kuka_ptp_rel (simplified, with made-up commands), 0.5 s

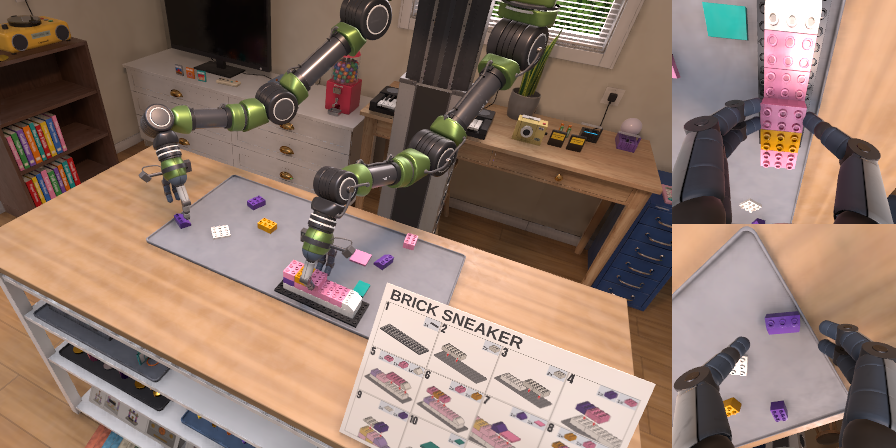R joints 30 47 50 39 -98 93, 652 -487 928, -1 -1 -100, -46 -89 2, 76, tips 0 -47 145, 12 46 147, -12 46 147. L joints -22 44 56 -14 -66 -157, 712 -21 931, -4 0 -100, 100 -2 -4, 41, tips 0 28 144, 12 -30 146, -12 -30 146. Torso joints 623. Base. Camera 1372 286 1662, -73 -30 -61, -43 90 8

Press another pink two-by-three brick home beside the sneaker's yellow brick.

R: PTP_REL {A1 0.07, A2 -0.44, A3 1.06, A4 0.09, A5 -0.43, A6 0.28}
R: GRIP(76.8)
L: PTP_REL {A1 -0.10, A2 -0.23, A3 2.56, A4 0.05, A5 -1.99, A6 -0.47}
L: GRIP(26.4)
